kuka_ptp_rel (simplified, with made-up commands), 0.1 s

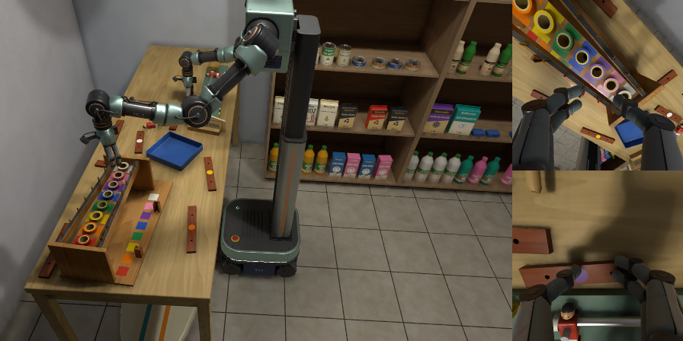R joints 9 18 66 19 -76 81, 445 -385 29, 0 0 -100, 3 -100 0, 45, tips 0 -32 145, 12 33 147, -12 27 146. L joints 42 26 62 19 -106 113, 589 454 291, 0 1 -100, 58 -82 -1, 45, tips 0 31 145, 12 -30 146, -12 -31 147. Torso joints 931. Base. Camera 98 1538 1260, -2 -74 -67, -100 -2 5

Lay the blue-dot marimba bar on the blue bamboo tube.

R: PTP_REL {A1 1.41, A2 0.51, A3 -2.23, A4 0.48, A5 0.61, A6 -0.97}
R: GRIP(48.7)
R: SET_middle({middle_x 0.0, middle_y 1.1, middle_z 0.5})
L: GRIP(44.8)
